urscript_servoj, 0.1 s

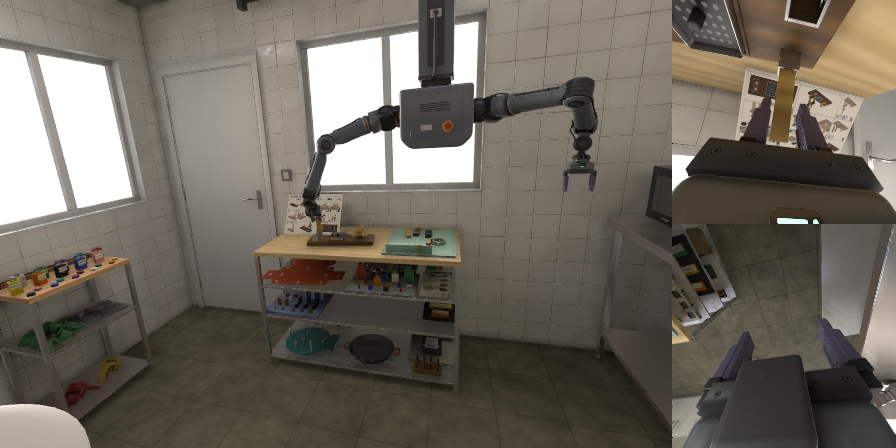R joints 78 126 -106 110 -63 -2 72, 100 -640 338, 0 0 -100, 0 -100 0, 94. L joints -47 70 -36 60 41 18 96, 147 728 155, 69 11 -71, -16 99 0, 37. Torso joints 763. Base. Camera -1780 -100 655, 91 33 -25, 33 -94 -7
servoj([1.3553, 2.1994, -1.8534, 1.9140, -1.0963, -0.0310, 1.2582]) # right
rq_move(0) # right
servoj([-0.8152, 1.2242, -0.6294, 1.0405, 0.7197, 0.3074, 1.6751]) # left
rq_move(156) # left
set_torso([0.763])
set_base([0.000, 0.000, 0.0000])

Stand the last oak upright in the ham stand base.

servoj([1.3555, 2.1986, -1.8515, 1.9145, -1.0973, -0.0311, 1.2597]) # right
servoj([-0.9762, 1.3833, -0.6489, 1.2297, 0.8243, 0.1534, 1.7470]) # left
